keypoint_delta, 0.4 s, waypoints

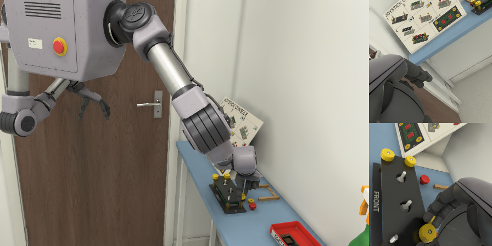R 245 619 988, 0 100 0, 42 0 91, 30, tips 15 24 124, 23 70 125, 5 69 125, -11 40 66, -27 38 59. L -373 465 1306, 0 100 0, -94 0 -34, 96, tips 15 12 123, 26 -105 124, 5 -106 125, -16 -106 122, -40 -102 103. Base. Camera 1484, 2 34 94, 100 -6 0

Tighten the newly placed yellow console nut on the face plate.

R502500500522499489476500507t500501500i500501500m500500500r500500500l500500500 L500500500 B500500500
